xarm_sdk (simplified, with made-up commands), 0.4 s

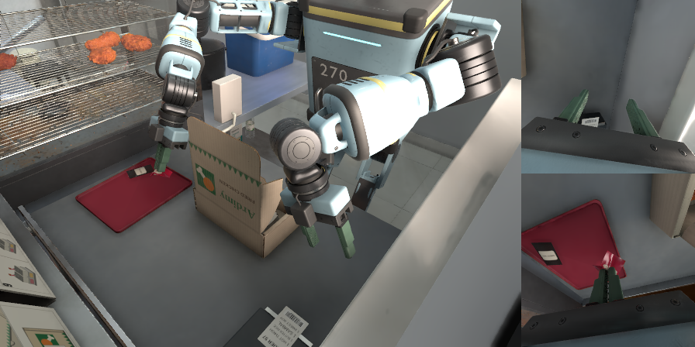R 624 -242 106, 42 -3 -91, 7 100 0, 4. L 599 259 171, -10 41 -91, 4 91 41, 68. Base. Camera 979 409 630, -60 -51 -61, -66 75 3
right.set_servo_cartesian([623.9, -241.5, 105.8, 179.9, 24.7, 176.2])
right.set_gripper_position(31)
left.set_servo_cartesian([599.3, 259.4, 171.1, 155.7, -6.3, -179.9])
left.set_gripper_position(528)
base.move(0.0, 0.0, 0.0)

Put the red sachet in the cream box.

right.set_servo_cartesian([507.5, -204.4, 125.5, 179.9, 18.7, 168.0])
right.set_gripper_position(52)
left.set_servo_cartesian([599.2, 259.5, 171.0, 155.7, -6.3, -180.0])
